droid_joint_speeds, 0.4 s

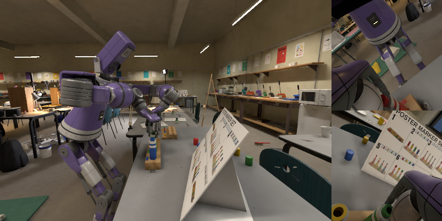R joints 112 59 -95 134 45 -88 96, 456 -194 947, 0 0 -100, 95 -32 0, 15, tips 14 24 124, 15 65 125, 6 45 63, -10 42 56. L joints 113 10 -93 74 124 -96 -107, 421 -32 947, -1 -2 -100, 99 13 -1, 13, tips 16 -27 125, 15 -66 125, 7 -45 63, -10 -43 56. Torso joints 424. Base. Camera 642 -903 1181, -17 97 -15, 99 17 -1

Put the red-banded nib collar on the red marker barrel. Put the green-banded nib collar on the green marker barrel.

[0.00, 0.00, 0.00, 0.00, 0.00, 0.01, 0.00, 0.99, 0.000, 0.000, 0.000, 0.000, 0.000, 0.000, 0.000, 0.000, 0.000, 0.000, 0.003, -0.002, 0.00, -0.02, 0.00, -0.02, -0.01, -0.02, -0.03, 1.00, 0.000, 0.000, 0.000, 0.000, 0.000, 0.000, 0.000, 0.000, 0.000, 0.000, 0.000, 0.000, 0.000, 0.000, 0.000, 0.000]
